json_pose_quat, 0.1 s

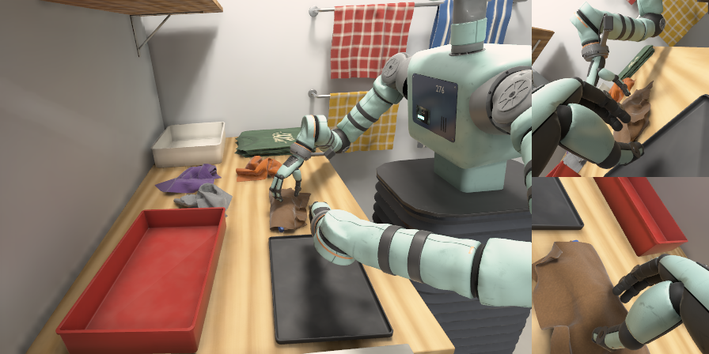R 457 -56 831, 0 4 -100, 92 40 1, 41, tips 13 12 105, 18 65 105, 4 66 105. L 412 131 843, 3 -50 -86, -4 86 -50, 24, tips 12 -21 104, 18 -58 105, 4 -58 105. Base. Camera 551 714 1258, -4 -90 -43, -100 7 -5
{"right": {"position": [0.457, -0.056, 0.831], "rotation": [0.014, -0.548, -0.836, -0.018], "gripper": 0.041, "thumb": [0.013, 0.012, 0.105], "index": [0.018, 0.065, 0.105], "middle": [0.004, 0.066, 0.105]}, "left": {"position": [0.412, 0.131, 0.843], "rotation": [0.008, -0.025, 0.965, -0.260], "gripper": 0.024, "thumb": [0.012, -0.021, 0.104], "index": [0.018, -0.058, 0.105], "middle": [0.004, -0.058, 0.105]}, "base": [0.000, 0.000, 0.000]}

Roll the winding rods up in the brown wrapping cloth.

{"right": {"position": [0.451, -0.060, 0.832], "rotation": [0.015, -0.485, -0.874, -0.016], "gripper": 0.040, "thumb": [0.013, 0.014, 0.105], "index": [0.018, 0.064, 0.105], "middle": [0.004, 0.064, 0.105]}, "left": {"position": [0.411, 0.131, 0.843], "thumb": [0.013, -0.021, 0.104], "index": [0.017, -0.058, 0.105]}}
